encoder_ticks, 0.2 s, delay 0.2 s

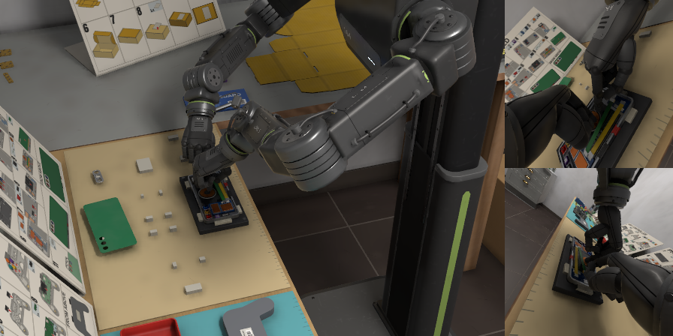R joints 21 43 -49 105 73 -41 -39, 434 -83 24, 10 24 -97, 34 90 26, 0, tips 28 66 80, 24 89 104, 5 34 54, -8 32 50, -18 32 46. L joints 72 23 -112 109 23 -64 90, 439 -11 33, 0 0 -100, -94 35 0, 0, tips 18 -37 67, 14 -41 105, 5 -37 63, -9 -33 56, -19 -32 50. Torso joints 818. Base. Camera 749 1248 1084, -24 -75 -61, -95 31 0
2289,2542,1492,3239,2884,1584,1605,0,28,66,80,24,89,104,5,34,54,-8,32,50,-18,32,46,2867,2308,773,3289,2309,1318,3074,0,18,-37,67,14,-41,105,5,-37,63,-9,-33,56,-19,-32,50,818,0,0,2048

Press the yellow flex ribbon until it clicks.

2294,2531,1489,3210,2900,1588,1578,0,28,66,79,24,92,102,4,34,54,-8,32,49,-19,31,47,2866,2307,772,3286,2309,1320,3074,0,18,-37,67,14,-42,106,5,-36,63,-9,-33,56,-19,-32,50,818,0,0,2048
